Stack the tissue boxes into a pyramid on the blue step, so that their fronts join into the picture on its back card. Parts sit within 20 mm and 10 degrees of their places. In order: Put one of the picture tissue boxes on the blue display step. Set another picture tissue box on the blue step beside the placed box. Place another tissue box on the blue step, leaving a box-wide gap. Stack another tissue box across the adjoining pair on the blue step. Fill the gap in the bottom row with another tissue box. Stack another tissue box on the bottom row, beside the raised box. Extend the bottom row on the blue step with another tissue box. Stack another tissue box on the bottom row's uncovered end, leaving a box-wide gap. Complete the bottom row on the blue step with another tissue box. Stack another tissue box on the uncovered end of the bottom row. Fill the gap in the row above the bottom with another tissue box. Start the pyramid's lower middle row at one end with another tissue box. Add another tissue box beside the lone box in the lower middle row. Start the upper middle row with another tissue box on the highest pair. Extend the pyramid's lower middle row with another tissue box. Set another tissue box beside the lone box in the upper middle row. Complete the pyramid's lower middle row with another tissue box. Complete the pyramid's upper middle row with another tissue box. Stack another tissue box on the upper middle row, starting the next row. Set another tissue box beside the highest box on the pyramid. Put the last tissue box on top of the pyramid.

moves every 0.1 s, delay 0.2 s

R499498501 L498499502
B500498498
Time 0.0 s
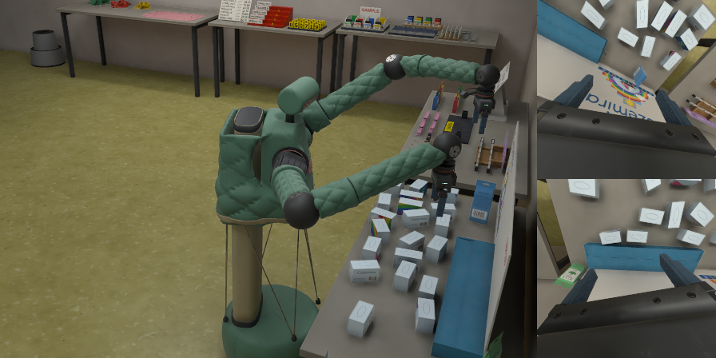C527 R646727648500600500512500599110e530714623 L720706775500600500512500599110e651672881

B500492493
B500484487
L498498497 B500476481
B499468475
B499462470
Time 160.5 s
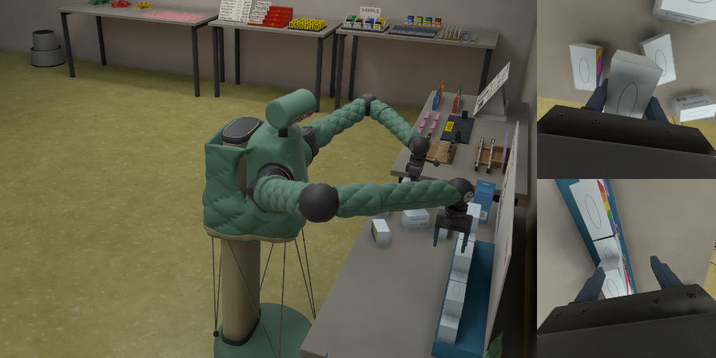C527 R654763635500600500408500540079e531696592 L674794807500600500454500411054e636732926

R446512467e449532481 L492478440500518500500e542479447
R448512469e452546482 L491481438500519500500e542481443
R450511471e455554483 L491481438500520500500e538482441
R457509475e463544489 L491481439500520500500e534483441
R466506481 L492480439499519500500e531485439
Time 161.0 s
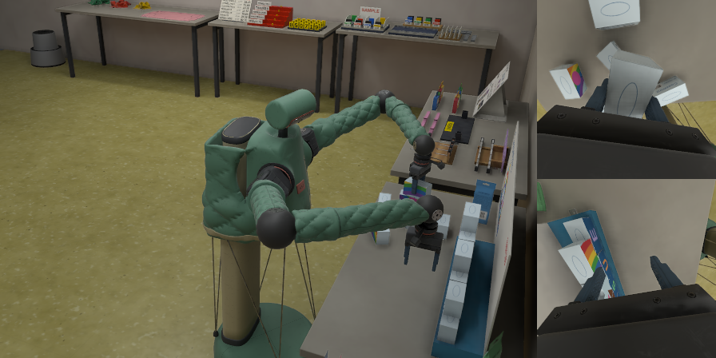C527 R626770619500600500408500539079e502717581 L670783778500600500429500430054e654721900

R477503489 L492481441499519500500e528488437
R486501494 L492482442499519500500e524488438
R493499498 L493481442499519500500e521489437
L492480440499519500500e518490435
L492480439500520500500e515491434
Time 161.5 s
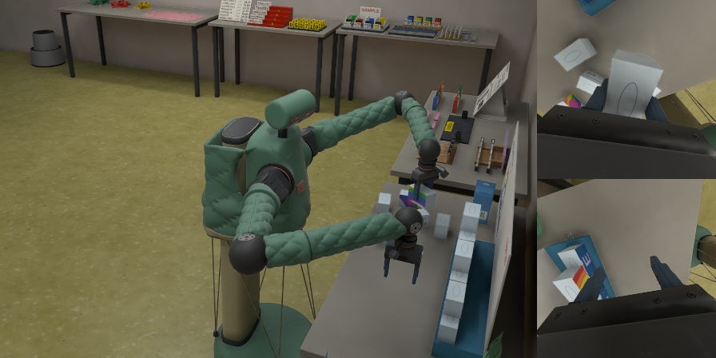C527 R613773610500600501408500539079e490727580 L665773745500600500409500459054e667713869

L492481440500520500500e512494434
L491480440499519500500e509496435
R499498502 L491481441499519500500e506497435
L492481442499519499500e502496435
L492481442499519499500
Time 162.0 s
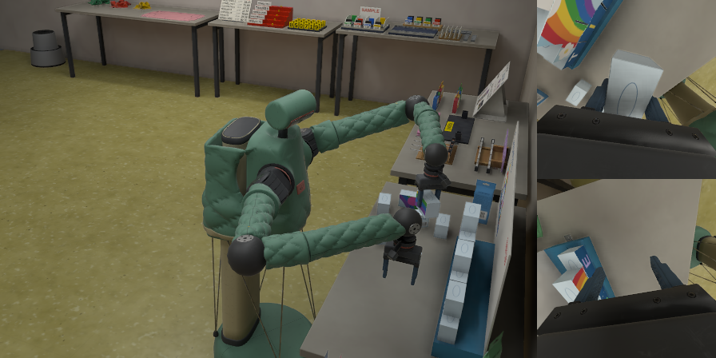C527 R612773610500600500408500539079e490727580 L661764712499600500400499494054e672708835

L493481442499519500500
L495482443500518500500
L502485450500515500500
L509488458499512500500
L518493466499508500500
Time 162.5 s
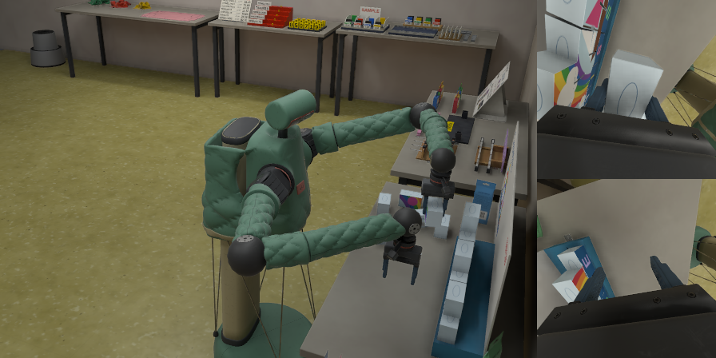C527 R612773610500600500408500539079e490727580 L658755680499600501404499528054e670706804

L526497474499505499500
L532500480499503499500
L535502485
L531503489e496507478
L525502492
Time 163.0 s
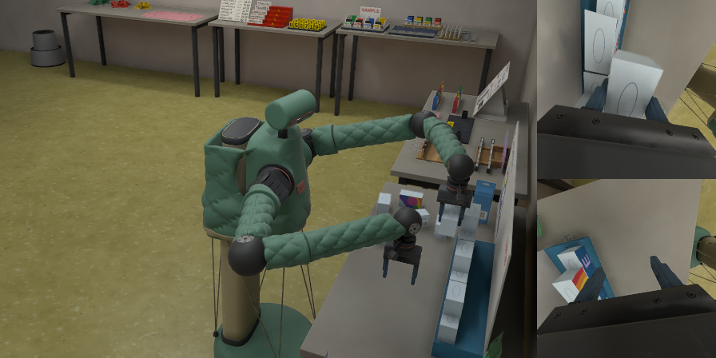C527 R613773610500600500408500539079e490727580 L670753664499600500408499540054e667709790

L517500495
L510500498
L505499500
hold
hold
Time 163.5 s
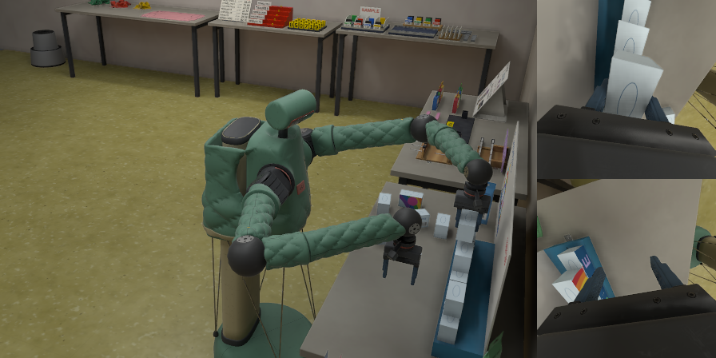C527 R612773610500600500408500539079e490727580 L680755660499600500408500539054e666710786

hold
hold
hold
R500497503 L500498503
R500497504 L500498504
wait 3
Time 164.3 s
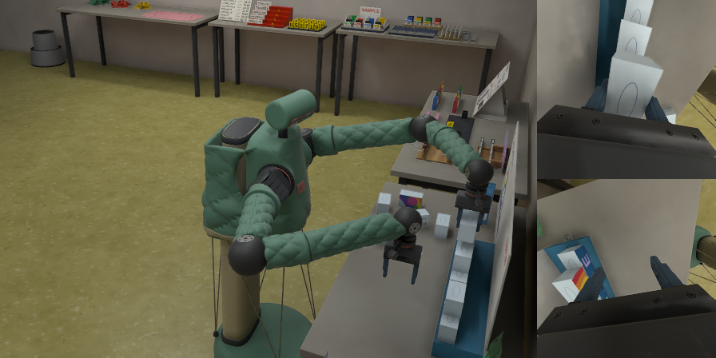C527 R613773611500600500408500539079e490726580 L681755660500600500408500539054e667710787

L502503505
L505508509
L505513509
L502514505
L499512502
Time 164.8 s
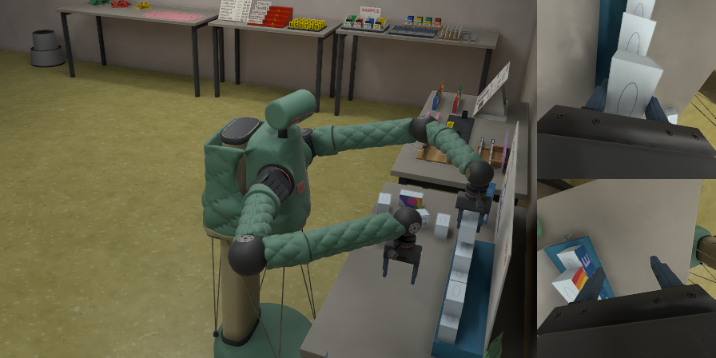C527 R613773611500600500408500539079e490726580 L683759663500600500408500539054e668712789

L499508501
hold
hold
hold
L499499502500500500525
hold
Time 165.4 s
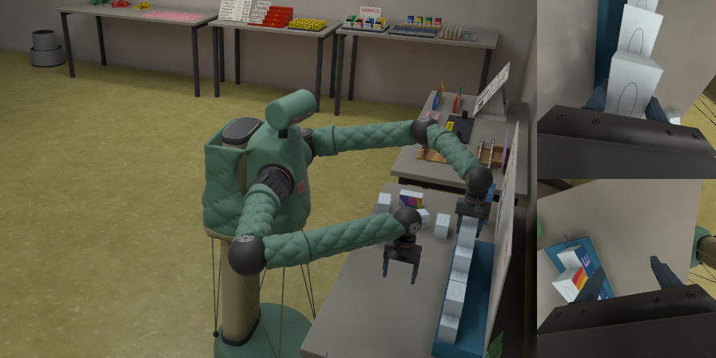C527 R613773611500600500408500539079e490726580 L683763663500600500408500539054e669714790

L499499501
hold
hold
hold
L499492502
